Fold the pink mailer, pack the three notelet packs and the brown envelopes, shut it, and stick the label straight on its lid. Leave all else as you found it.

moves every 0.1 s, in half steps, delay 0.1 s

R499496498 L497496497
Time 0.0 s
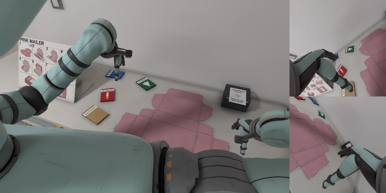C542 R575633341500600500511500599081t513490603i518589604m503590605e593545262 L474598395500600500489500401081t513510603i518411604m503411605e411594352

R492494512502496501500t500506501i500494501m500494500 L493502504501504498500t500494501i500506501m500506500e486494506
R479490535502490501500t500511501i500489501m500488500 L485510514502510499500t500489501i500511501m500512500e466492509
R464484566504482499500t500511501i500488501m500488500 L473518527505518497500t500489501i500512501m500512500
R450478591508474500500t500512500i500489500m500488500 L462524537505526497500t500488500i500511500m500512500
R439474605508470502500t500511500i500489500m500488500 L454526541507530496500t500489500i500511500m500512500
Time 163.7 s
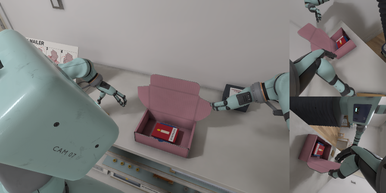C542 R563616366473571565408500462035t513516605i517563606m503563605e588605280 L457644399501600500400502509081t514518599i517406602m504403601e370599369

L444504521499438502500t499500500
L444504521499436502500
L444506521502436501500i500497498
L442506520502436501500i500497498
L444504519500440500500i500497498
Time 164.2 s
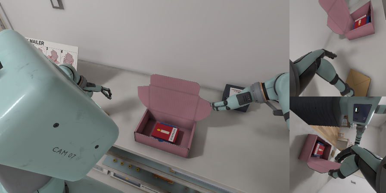C542 R564616366473571565408500462035t513516605i517563606m503563605e588605280 L441647406501600501414501450081t513518599i517406602m504403601e357591360

L456502516500450500500i500497498
L469502512500464500500i500497498
L484500506500482500500i501497498
L496496501502494501500i501497498
Li500497497
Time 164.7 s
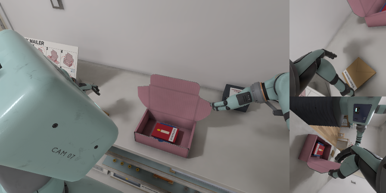C542 R563616366473571565408500462035t513516605i517563606m503563605e588605281 L431648410501600501440501420081t513518599i517406602m504403601e353588356

Li500497497
Li500497497
Li500497497
L499498498i500497497
Li500497497
Li500497497
hold
L501498496i501497497
Li501497497
Li501497497
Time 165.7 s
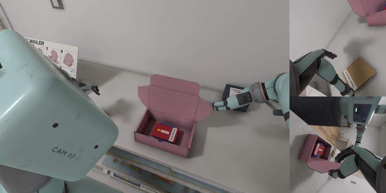C542 R563616366473571565408500462035t513516605i517563606m503563605e588605280 L431648410501600501440502420081t513518599i517406602m504403601e353588356

Li500497497
Li500497497
Li500497497
L501508498i500497497
L503528497i500497497
L505554497i500497497
L505578497500500500500i500497497
L506580495i500497497
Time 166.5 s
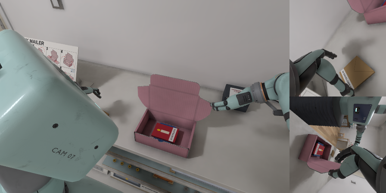C542 R564616366473571565408500462035t513516605i517563606m503563605e588605280 L432655410501600501440501420081t513518599i517406602m504403601e354592357

L504564495i500497497
L501544496
L499526498i501497497
L499512498t500494503i501510503m500505503
L501504498t500489505i500515503m500511504
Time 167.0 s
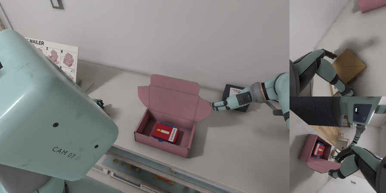C542 R563616366473571565408500462035t513516605i517563606m503563605e588605280 L432671410501600501440501420081t513518599i517406602m504403601e356603358

Lt500489505i500514502m500512504
Lt500489503i500498499m500511502
Lt500501499
Lm500506501
Lm500506501
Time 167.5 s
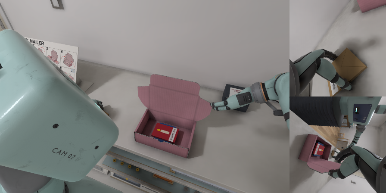C542 R564616366473571565408500462035t513516605i517563606m503563605e588605281 L433672410501600501440502420081t512508604i518414605m504414605e356603358

Lt500503499
Lt500502499
Lm500506500
hold
Lt500502499
Lt500498501i500506502m500502501
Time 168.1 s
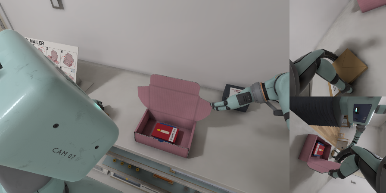C542 R564617366473571565408500462035t513516605i517563606m503563605e588605281 L433672410501600502440502420081t513513601i518413604m504417605e356603358

Lt500488504i500512503m500505501
Lt500478505i499518503m500508501
Lt501477503i499516501m500510500
Lt501477503i499516501m500510500
Lt501475503i500520499m500514499
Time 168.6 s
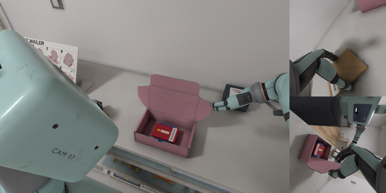C542 R564616366473571565408500462035t513516605i517563606m503563605e588605281 L433672410501600502440502420077t512509603i517419606m504419605e356603358

Lt501473504
Li500518499
L497496497
L497488497
L499466498
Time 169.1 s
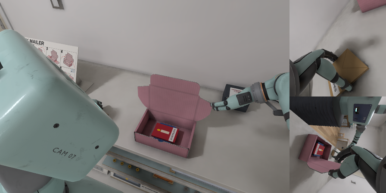C542 R564617366473571565408500462035t513516605i517563606m503563605e588605281 L433671409500600501440501420077t513511603i518421605m504421605e356603358

L501436498
L501418498
L499414498
L506416495
L522414490498498499500t500472504m500511500e510460509
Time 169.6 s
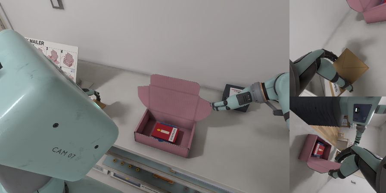C542 R563616366473571565408500462035t513516605i517563606m503563605e588605280 L433653409501600501441502420077t513511603i518422605m504421605e354593357

L548432479498496499500
L581462466500494500500
L605484456500492500500
L614496453500490500500
L614500453500490500500
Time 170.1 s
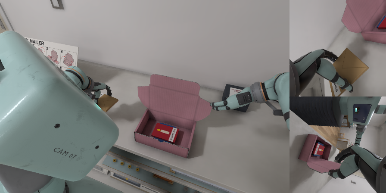C542 R563616366473571565408500462035t513516605i517563606m503563605e588606281 L453642401501600501445501416077t513511603i518422605m504421605e363592365

L612500452500492500500
L613500450500492500500
L611500450502492501500
L613500450502492499500
L612500452501490498500
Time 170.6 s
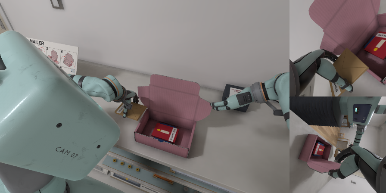C542 R564617366473571565408500462035t513516605i517563606m503563605e588606280 L485643388500600501453501412077t513511603i518422605m504421605e396599379

L610500452501490498500
L610500452501492498500
L596500458501492498500
L572498467501494498500
L544496480
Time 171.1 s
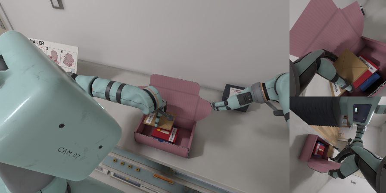C542 R564617366472571565408500462035t513516605i517563606m503563605e588606280 L514644376500600501460501408077t513511603i518422605m504421605e430600376

L515498492499498498500
hold
hold
Lt499473504m500511499
hold
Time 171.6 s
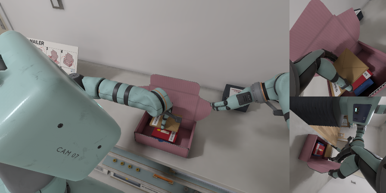C542 R564616366473571565408500462035t513516605i517563606m503563605e588606280 L518644375500600501462501408077t513511603i518422605m504421605e437600374

hold
hold
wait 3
L496496501
hold
hold
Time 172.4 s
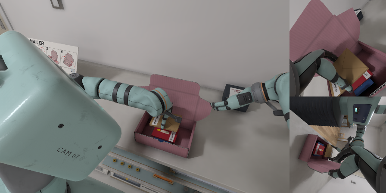C542 R564617366472571565408500462035t513516605i517563606m503563605e588606280 L518644375501600501462501408077t512511603i518422605m504421605e437600374

hold
L498512499
L498532499
L498554501
L499566504
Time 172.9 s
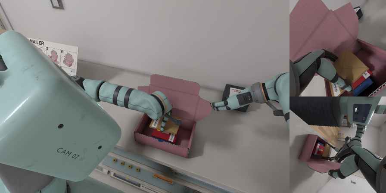C542 R564617366473571565408500462035t513516605i517563606m503563605e588606280 L518649375500600501462501408077t512511603i518422605m504421605e436602374

L498558501t501473504i499517500
L498542499
L498526499
L496516499t501480504i500513501m500508500
Lt500493502i500504501m500503500
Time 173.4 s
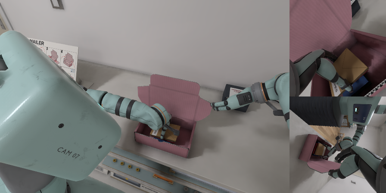C542 R564617366473571565408500462035t513516605i517563606m503563605e588606280 L519662376500600501462501408077t512511603i517422605m503422605e436611372

Lt500501500i500499500m500499500
Lt499501499i500499500m500499500
Lt499502499i500498500m500498500
Lt500502499i500498500m500498500
Lt500505497i500494500m500493500
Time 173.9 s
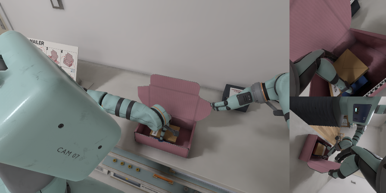C542 R564617366473571565408500462035t513516605i517563606m503563605e588606280 L518663376501600501462501408081t512514602i518419606m503419605e436611372

Lt499508495i500486495m500486497
Lt500505497i500488496
Lt501501499
L499494498t503497502m500497499
L499472498t501496502i500497498
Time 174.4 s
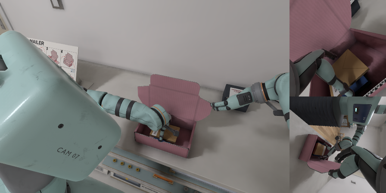C542 R564617366473571565408500462035t513516605i517563606m503563605e588606280 L518663376501600501462501408081t512520598i518407603m503406602e436611372

L497442497502500501500
L495412494504500499500e501448511
L493388488509500497500i500497498e503432511
L487380475519500491500
L484386464526500489500
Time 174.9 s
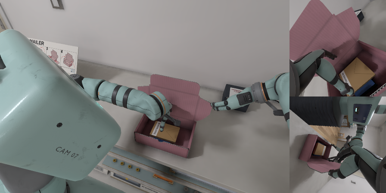C542 R564617366472571565408500462035t513516605i517563606m503563605e588605280 L518642374503600507462508408081t513516600i517408603m503405602e436601374

L484408468526500491500
L488434476519500493500
L494464486509498497500
hold
hold
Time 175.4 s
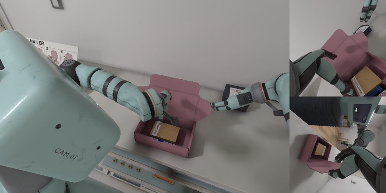C542 R564617366472571565408500462035t513516605i517563606m503563605e588605280 L516624368510597524463526411081t513516600i517408603m503405602e437586375

L496496499
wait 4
Lt500499501i500499499m500501500
Lt500497502i500501500m500502501
Lt500495503i500502501m500504502
Lt500495503i501501501m500504503
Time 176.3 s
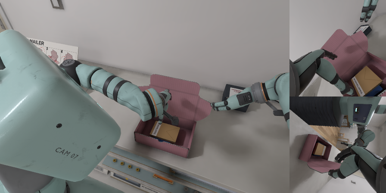C542 R564617366473571565408500462035t513516605i517563606m503563605e588605280 L515624368510597524463525411081t513516601i517410604m503406603e437586374

hold
Lm500502501
hold
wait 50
R494514515 L499482502502500499500t500493501i500505501m500502500
R491528529 L500466506505500497500t500487501i500511501m500508500
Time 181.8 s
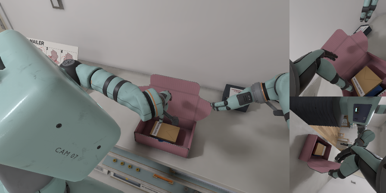C542 R564617366473571565408500462035t513516605i517563606m503563605e588605280 L515624368510597524463525411081t513510603i518411604m503410605e437586374

R494520521 L503448511507500498500t500484501i500515501m500512500
L504436514509500497500t500486500i500512500m500512500
R497496497501500498500 L505430512509500497500t500487500i500512500m500512500
L506430514509500497500t500488500i500512500m500512500
L509438526510500495500t500493500i500510500m500512500
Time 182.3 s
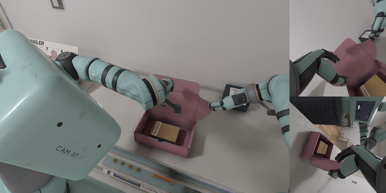C542 R563621370473571565408500461035t513516605i517563606m503563605e586608284 L517610372512595530464532413052t513492604i518429605m504424605e437578374

L513450539510500495500t500495500i500505500m500510500
L518470553507500496500i500503500m500505500
L520488558507500496500t499500500m500500499
L517498549t500492499i499507499m500502500
R499496498 L511500533505500497500t500499500i500502500m500501500
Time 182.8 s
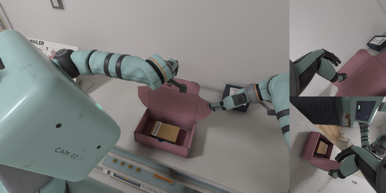C542 R563621370473571565408500461035t513516605i517563606m503563605e586608284 L522599384515592537465540415033t513483604i518438605m504437605e437577374

L504498516t501491499i500506499m500504500
Lt500503500i500497500m500501500
hold
hold
hold
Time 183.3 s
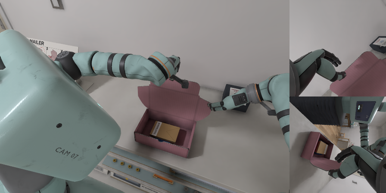C542 R563621370473571565408500461035t513516605i517563606m503563605e586608284 L524599389516591539466542416028t513480604i518441605m504439605e438579374

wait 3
R496494499
hold
R496496499
hold
hold
L498506501t500498500i500502500m500502500
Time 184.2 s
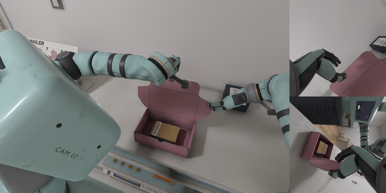C542 R563621370473571565408500461035t513516605i517563606m503563605e586607284 L524599389516591539466542416031t513483604i518439605m504439605e437579374

L501516504t500497500m500501500
L502526507t501489498i500507499m500503499
L502532509t500499500i500501500m500501500
L502528509t501491498i500506499m500504499
L500520506t499503502i500500501m500501501
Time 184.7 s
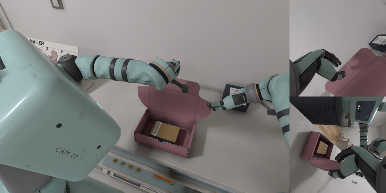C542 R563621370473571565408500461035t513516605i517563606m503563605e586608284 L525605391516591539466542416021t513476603i518444605m504441604e438582374

L497508503t499499502i500503501m500504501
L496500499t499500502i500502501m500503501
Lt500495500i500505500m500505500
Lt500493500i500506500m500506500
Lt500493500i500506500m500505500
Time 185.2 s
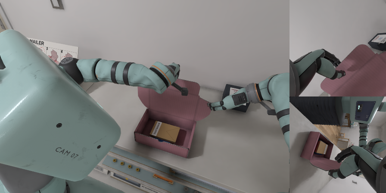C542 R563621370473571565408500461035t513516605i517563606m503563605e586607284 L526609392516591539466542416016t513475605i518447606m504446605e438584374

Lt500494500i500506500m500505500
Lt500494500i500507500m500506500
L495496496502500499500t500494499i500506499m500506499
L491498487514500494500t500498499i500502499m500506499
L488502478529500488500t501490497i499507498m500502499
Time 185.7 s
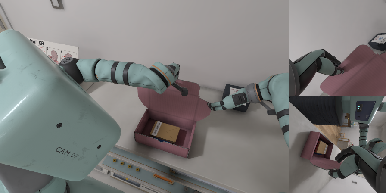C542 R563621370473571565408500461035t513516605i517563606m503563605e586608284 L526608392516590540466543416001t513468606i518454607m504454606e438584374

L487506473536500486500t502480492i499513495m500504497
L486510471536500486500t503472486i498520491m500507495
L486514471536500486500t503472485i498521489m501508495
L487518473538500486500t503473486i497520490
L487524473538500486500t503474487m501509496e508540494
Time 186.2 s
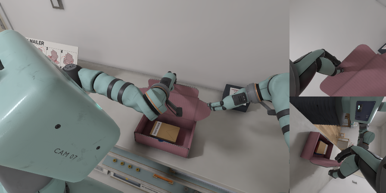C542 R563621370473571565408500461035t513516605i517563606m503563605e586608284 L523610386527571565473570434000t513465604i518455606m503454605e437592375

L487530475536500486500e509542492
L491534481535500487500e507554490
L493538488533500487500e504560487
L496538493529500488500t503477488i497522489m500511494e502556486
L497536495528500490500e500550485
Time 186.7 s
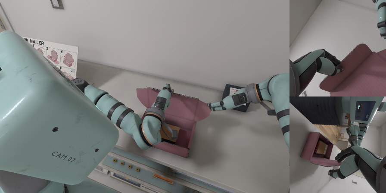C542 R563621370473571565408500461035t513516605i517563606m503563605e586608285 L520615380535542584484591461000t513463604i519454606m504453605e438605372

L497536497526500491500e500548485
L498534499521500492500e498542485
L499528502517500492500m499509496e500532487
L499522504512500495500e501522490
L499514504e500514494
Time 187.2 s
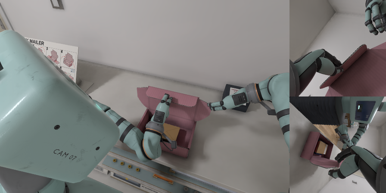C542 R563621370473571565408500461035t513516605i517563606m503563605e586608284 L520623379537518591493598483000t513465604i518455606m504454604e438617368

L498506501502500501500t504474487i498520490
hold
hold
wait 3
Lt502486495i499511496m501505498
Lt500499500i500501500m500501500
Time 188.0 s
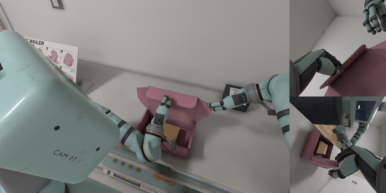C542 R563621370473571565408500461035t513516605i517563606m503563605e586608285 L520624379538514592494599487000t513466605i517455606m503454605e438619368

Lt500501500i500499500m500499500
Lt500501500i500499500m500498500
Lt500502499i500499499m500498499
L498500501t500503499i500499499m500498499
Lt500509500i500493499m500492500
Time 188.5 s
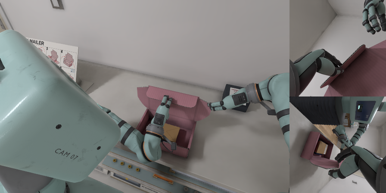C542 R563621370473571565408500461035t513516605i517563606m503563605e586608284 L520625379538515591494599486004t513467605i517451607m503451605e438619368

Lt500513500i500486498m500487500
Lt500512500i500486497m501484499
Lt500508500i500490497m501487499
Li500495498m501492499
Li500499499
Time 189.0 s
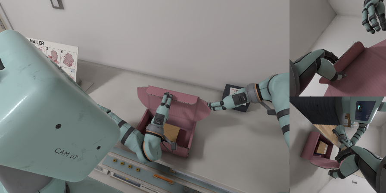C542 R563621370473571565408500461035t513516605i517563606m503563605e586607284 L520625380537515591494599486035t512481604i518434604m503433604e438619368

L495486490493500502500t500503500i500501500m500502501
L488466478481500507500i500502501m500504501e488502505
L483448472466502515500i500504501m500506501
L478436470454504522500i500504501m500505500
L470442481454514528500i500504501
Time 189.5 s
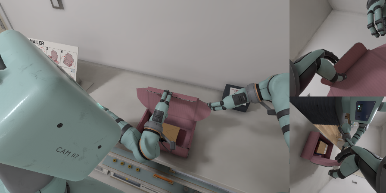C542 R563621370473571565408500461035t513516605i517563606m503563605e586608284 L519619376537531588487595471038t512484604i518433604m504433605e436619369

L458462500464532531500e432430546
L450476514470542531500i500502501e397390557
L446482519474546532500
L446484519473548534500
L448486520473548534500
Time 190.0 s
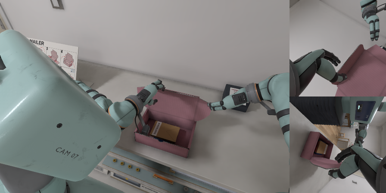C542 R563621371473571565408500461035t513516605i517563606m503563605e586608284 L508611375543569559449572453035t512485604i518437605m504437605e414598379

L449486523473550534500
L449486523474552532500
L453486524479550529500
L458490527489548524500
L464494529498550520500
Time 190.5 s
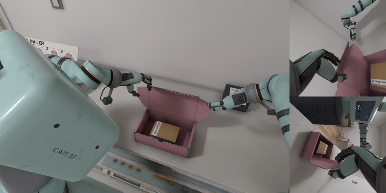C542 R563621370473571565408500461035t513516605i517563606m503563605e586608284 L494610379535591521412540474035t512485604i518437605m504437605e385573375

L471500533511552514500
L477508537521554506500
L481516534529554500500
L486520531535552496500
L487520530538550492500
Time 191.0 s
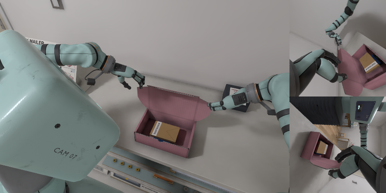C542 R563621370473571565408500461035t513516605i517563606m503563605e586608284 L487611388534592517408529525035t512485604i518437605m504437605e380574373

L487520530538550491500
L489520530538552492500e512552508
L489520530538550492500
L489522530540550491500
L490522528538548492500
